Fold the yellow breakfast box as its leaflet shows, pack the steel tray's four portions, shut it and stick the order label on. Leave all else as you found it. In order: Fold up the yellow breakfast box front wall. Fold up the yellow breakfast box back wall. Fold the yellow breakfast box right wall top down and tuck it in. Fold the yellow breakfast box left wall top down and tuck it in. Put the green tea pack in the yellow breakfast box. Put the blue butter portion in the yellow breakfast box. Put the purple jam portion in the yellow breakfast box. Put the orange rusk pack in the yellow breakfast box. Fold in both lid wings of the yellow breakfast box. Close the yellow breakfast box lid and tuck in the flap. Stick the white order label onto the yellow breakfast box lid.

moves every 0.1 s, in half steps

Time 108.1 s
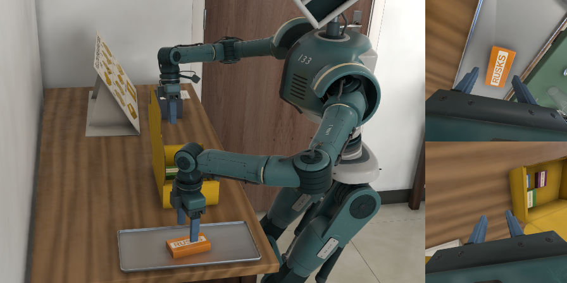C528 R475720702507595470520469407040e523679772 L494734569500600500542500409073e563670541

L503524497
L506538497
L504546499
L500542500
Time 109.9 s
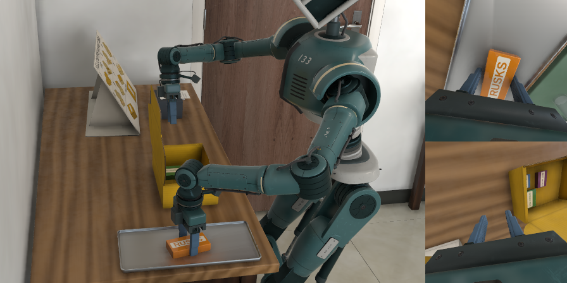C528 R475720702507595470520469407040e523679772 L495746568500600500542500409061e563674542

L500500500500500500497
hold
L500500500500500500497
hold
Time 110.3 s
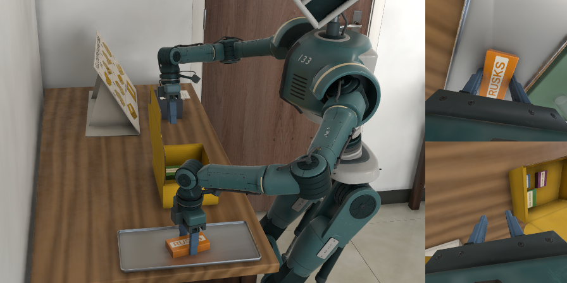C528 R475720702507595470520469407040e523679772 L495746568500600500542500409055e563674542

L500500500500500500497
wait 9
L500490500
L500472500
L499446501
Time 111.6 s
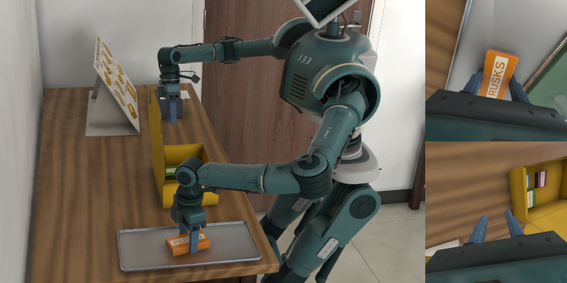C528 R475720702507595470520469407040e523679772 L495743568500600500542500409054e564673541

L500422503
L506416520500504500500
L513422549500508500500
L520446579500512500500
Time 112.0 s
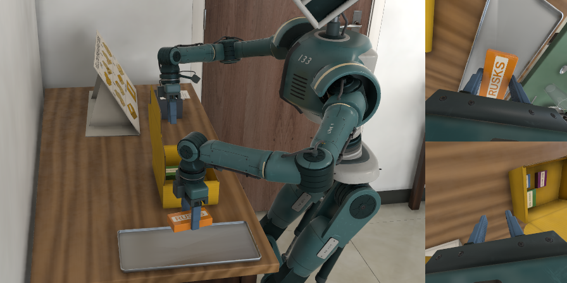C528 R475720702507595470520469407040e523679772 L496726573500600500539500408054e564668540

L523474596500514500500
L521494605501516499500e458502523
L512500610501514499500
L498500613500512500500
